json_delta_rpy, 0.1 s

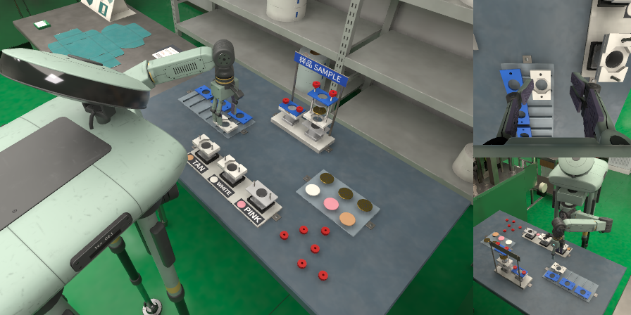R 636 58 110, -1 -1 -100, -98 21 1, 66. Base. Camera -110 -538 899, 55 40 -73, 59 -81 0

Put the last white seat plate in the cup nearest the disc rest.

{"arm": {"position": {"x": 9.4, "y": 8.8, "z": -9.2}}}
